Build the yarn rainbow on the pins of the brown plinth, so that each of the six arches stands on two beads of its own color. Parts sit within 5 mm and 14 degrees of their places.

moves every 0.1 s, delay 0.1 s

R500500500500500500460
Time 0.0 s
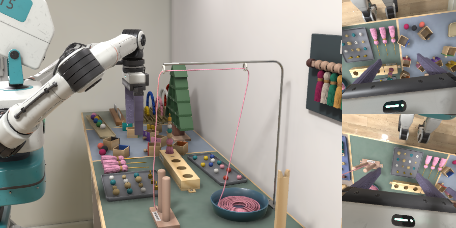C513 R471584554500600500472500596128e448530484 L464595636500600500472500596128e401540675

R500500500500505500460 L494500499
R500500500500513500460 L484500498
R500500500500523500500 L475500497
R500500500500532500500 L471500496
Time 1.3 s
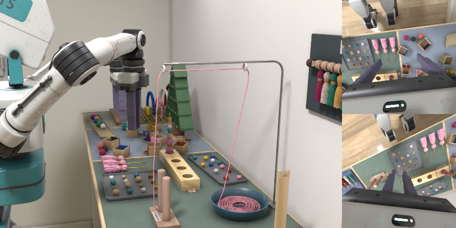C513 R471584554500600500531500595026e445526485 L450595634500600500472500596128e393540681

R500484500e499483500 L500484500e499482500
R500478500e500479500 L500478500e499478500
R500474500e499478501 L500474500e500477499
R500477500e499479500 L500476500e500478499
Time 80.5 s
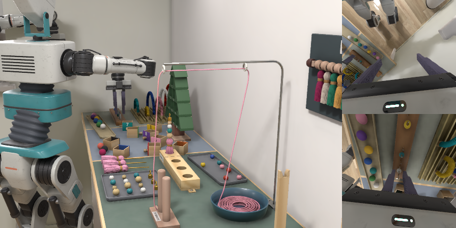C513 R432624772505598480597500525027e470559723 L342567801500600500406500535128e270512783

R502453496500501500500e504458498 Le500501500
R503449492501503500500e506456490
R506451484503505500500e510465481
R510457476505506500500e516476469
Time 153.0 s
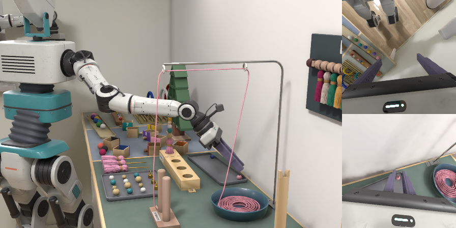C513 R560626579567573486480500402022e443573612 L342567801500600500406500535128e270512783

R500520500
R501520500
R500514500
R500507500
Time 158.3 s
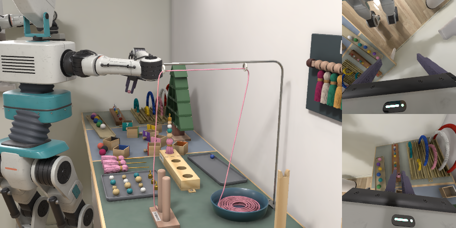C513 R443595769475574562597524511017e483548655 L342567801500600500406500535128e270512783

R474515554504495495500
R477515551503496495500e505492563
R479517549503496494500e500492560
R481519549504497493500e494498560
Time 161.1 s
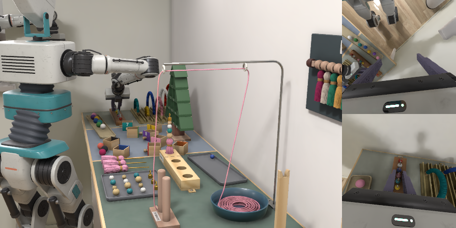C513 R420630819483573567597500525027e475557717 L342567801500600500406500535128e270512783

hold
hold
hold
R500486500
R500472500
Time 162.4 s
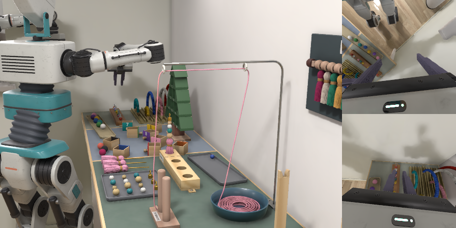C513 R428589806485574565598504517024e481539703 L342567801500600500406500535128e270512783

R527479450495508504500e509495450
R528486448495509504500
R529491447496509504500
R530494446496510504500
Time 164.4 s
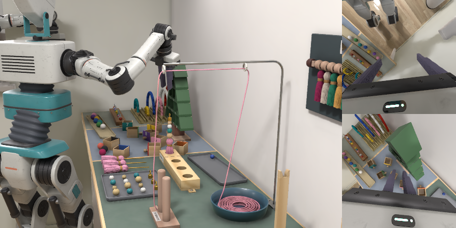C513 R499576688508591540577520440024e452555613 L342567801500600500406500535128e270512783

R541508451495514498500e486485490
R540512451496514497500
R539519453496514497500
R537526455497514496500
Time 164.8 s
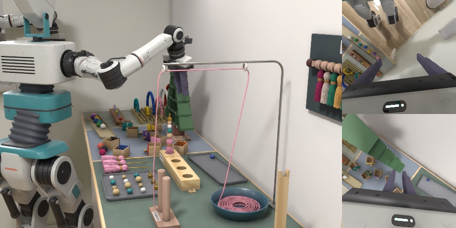C513 R514580669516593533566515426024e448551610 L342567801500600500406500535128e270512783

R534533458497513495500e490509495
R531538460497512494500e488515495
R529543463497512494500e489516496
R526547466498511494500e490516497
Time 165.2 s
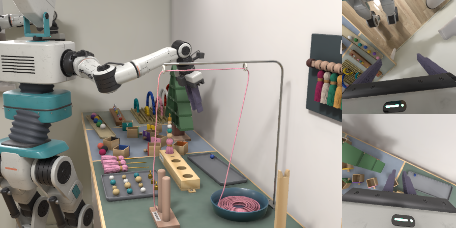C513 R528595651528593526552508415024e443554608 L342567801500600500406500535128e270512783

R523548470498509494500e491517498
R520546474498508495500e494517500
R516545478499507496500e497519502
R513541482499506496500e497517502
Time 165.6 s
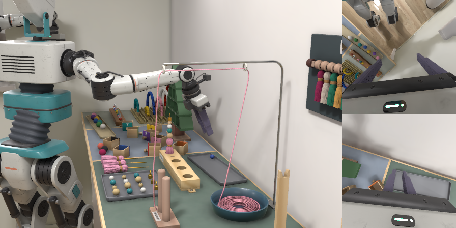C513 R537615639537591519540503409024e440561607 L342567801500600500406500535128e270512783

R509529488499504497500e498512502
R505516493499502498500
R503508496
R502505498
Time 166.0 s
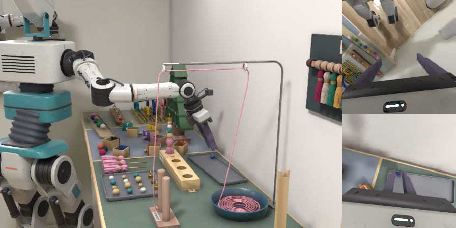C513 R541626633541590516536500407024e439567608 L342567801500600500406500535128e270512783

hold
hold
hold
R500511500
R500520500
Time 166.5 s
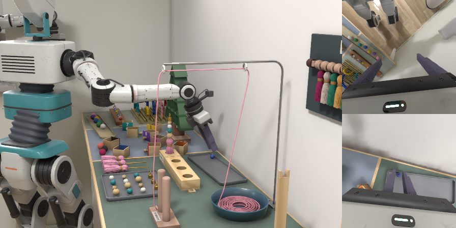C513 R541627633541590516536500407024e439567608 L342567801500600500406500535128e270512783

R501519500
R500513500
R500507500
hold
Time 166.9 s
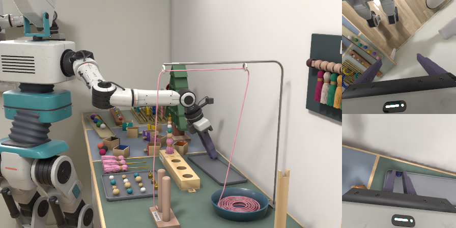C513 R541635633541590516536500407024e440569609 L342567801500600500406500535128e270512783

hold
R500500500500500500488
hold
hold
hold
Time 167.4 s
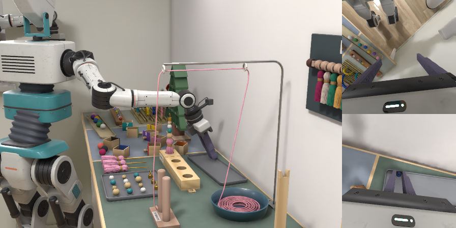C513 R541635633541590516536500407017e439569609 L342567801500600500406500535128e270512783

hold
hold
R500486501500500500493e499497499
R499471503500499500504e500491497
R496460510499496502500e503484497
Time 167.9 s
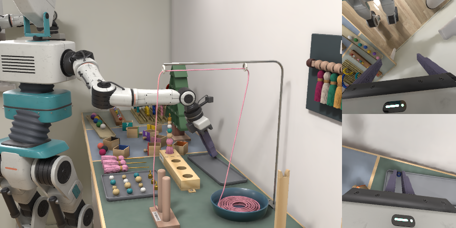C513 R541631634542589516536500407017e439569609 L342567801500600500406500535128e270512783

R493455518499493504500e508480499
R490454524498490505500e511479501
R486456528498488505500
R483458529498488505500
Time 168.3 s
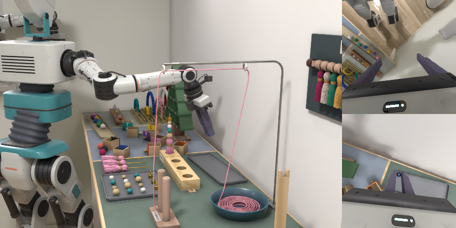C513 R538611642535592519547500412017e442561608 L342567801500600500406500535128e270512783

R481459529498488505500
R479459529498487504500e511486505
R477459528498487504500e510488505
R476460527498488504500e512486506
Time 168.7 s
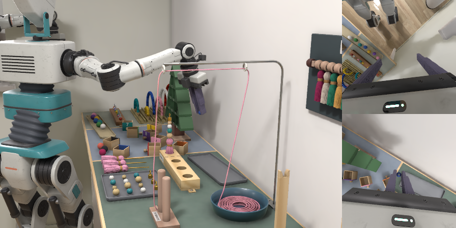C513 R529593655525595521563500422017e447553610 L342567801500600500406500535128e270512783

R474461528497489504500
R473462528498489503500e508476506
R472464528498489502500e503470504
R470466529499489502500e500466504
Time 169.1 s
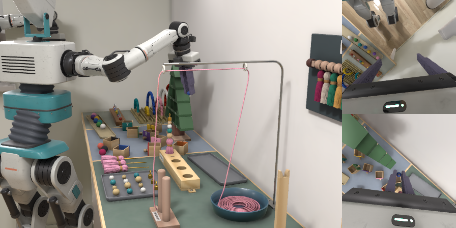C513 R516574668517596520576500435017e451541613 L342567801500600500406500535128e270512783

R469468531499489502500e500467506
R468472534500489502500e500470507
R467477537501489501500e503479508
R467484539501489501500
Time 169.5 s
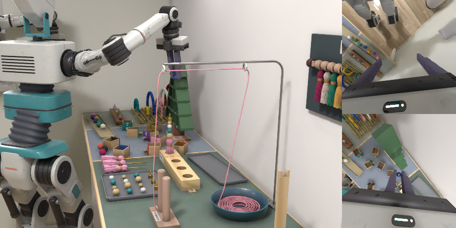C513 R503562681512597521585501447017e451530615 L342567801500600500406500535128e270512783

R466491541502489500500e508490510
R466499543502489500500e506488509
R467505543503489500500e510493511
R469511543503489500500
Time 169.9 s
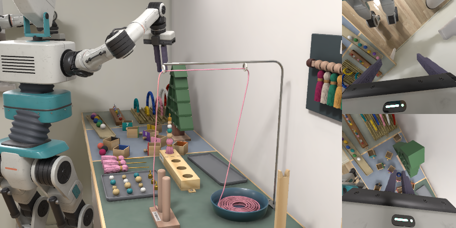C513 R488559699509597524593501462017e454525619 L342567801500600500406500535128e270512783

R470516543504490500500
R470519543504491500500
R470522542504491500500e525512522
R472524541504491499500e527516526
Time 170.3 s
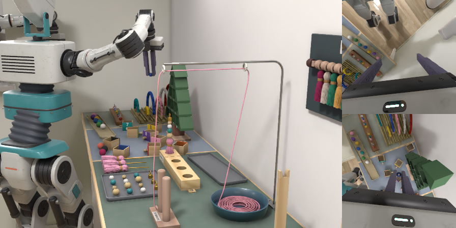C513 R475567718505596529597502477017e462525626 L342567801500600500406500535128e270512783

R473525540504491499500
R473527539503491500500
R473528539503491500500
R473529538504491500500
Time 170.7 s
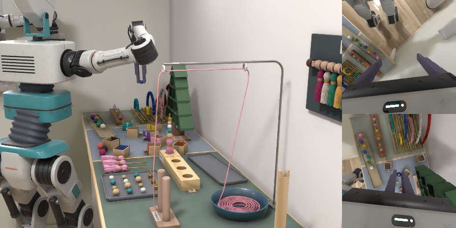C513 R461580737501594533600501492017e478536644 L342567801500600500406500535128e270512783

R473530537504491500500
R473531537503492499500
R474532537503492499500
R474532536503492500500
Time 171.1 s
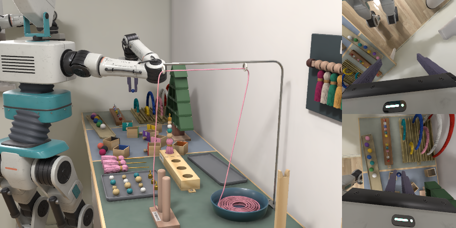C513 R449594754497593538600501505017e485560667 L342567801500600500406500535128e270512783

R474533534503492500500
R474534534504492500500
R475534534504492500500
R477533532503493500500
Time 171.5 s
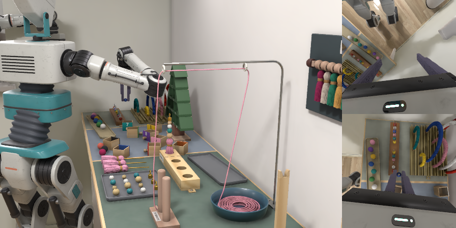C513 R439607767493591541599501516017e482572679 L342567801500600500406500535128e270512783

R479530528503494500500
R484523520502495500500
R491515512501497500500
R496507506501498500500
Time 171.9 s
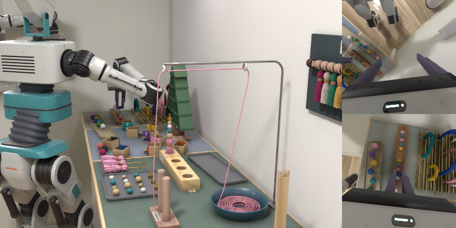C513 R431618778489590543597500524017e477582689 L342567801500600500406500535128e270512783

hold
hold
hold
R501504500
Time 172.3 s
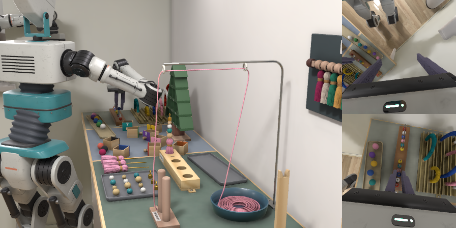C513 R431619779489589543597500525017e477583690 L342567801500600500406500535128e270512783

R501508500
R500509500
R500510500
R500515500
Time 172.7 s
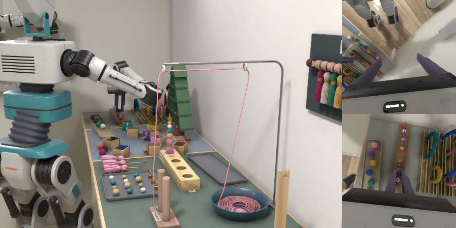C513 R431623779489589543597500525017e476584689 L342567801500600500406500535128e270512783

R500518500
R500515500
R500511500500500500510
R500506500
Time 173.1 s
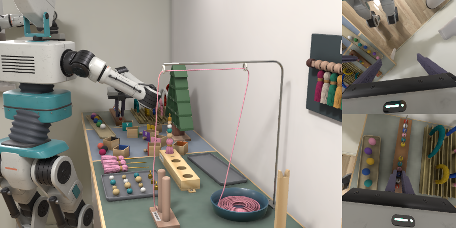C513 R431629779489589543597500525017e476586687 L342567801500600500406500535128e270512783

hold
hold
R500500500
hold
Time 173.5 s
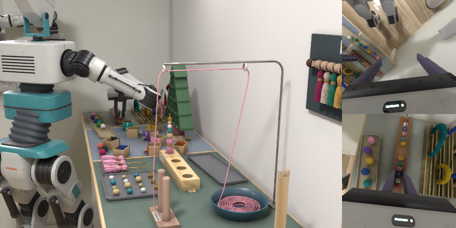C513 R431630779489590543597500525027e475586686 L342567801500600500406500535128e270512783

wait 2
R500487500
R501475500
R506474503498500500500
R513480507496500499500
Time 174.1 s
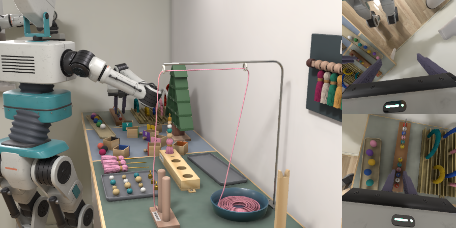C513 R432622779489590542597500525027e476584689 L342567801500600500406500535128e270512783

R526486512493500498500
R538489517490500498500
R545489519488500497500
R546489518488500496500
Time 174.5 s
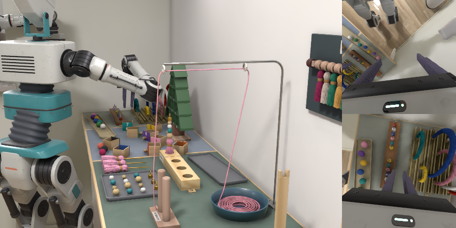C513 R447617786492595529597501525027e476579700 L342567801500600500406500535128e270512783

R545492517489500496500
R542496515490500497500
R530501510493500498500
R517504506497501498500
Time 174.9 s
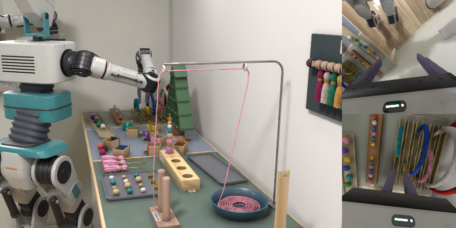C513 R463614792495599515597501525027e474573710 L342567801500600500406500535128e270512783

R509504503
R505503502500500499500
R503502501500500499500
R501501501
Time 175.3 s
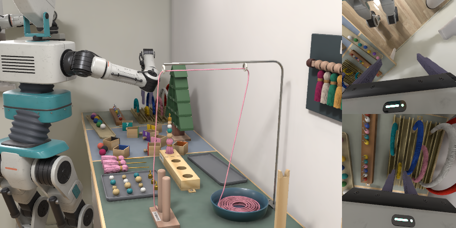C513 R467616793496599513597500525027e473572712 L342567801500600500406500535128e270512783

hold
hold
R500511500
R500520501
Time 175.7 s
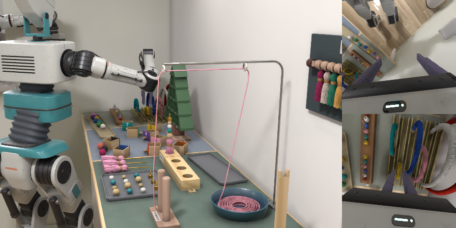C513 R467616793497599514597500525027e473572712 L342567801500600500406500535128e270512783

R501520500
R500513500
R500507500
hold
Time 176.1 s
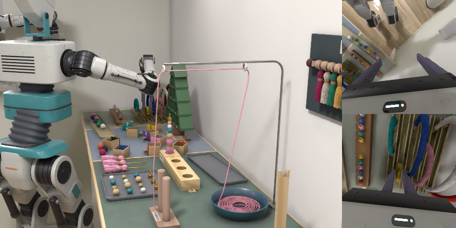C513 R467624793496599514597500525027e473575711 L342567801500600500406500535128e270512783

hold
R500500500500500500482
hold
hold
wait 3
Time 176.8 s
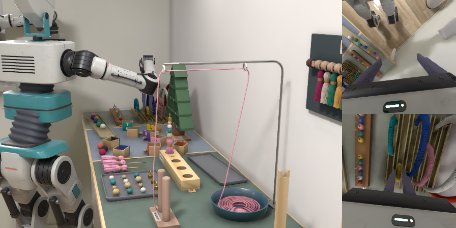C513 R467624793496599514597500525015e473575711 L342567801500600500406500535128e270512783

hold
hold
R500488500
R498478499
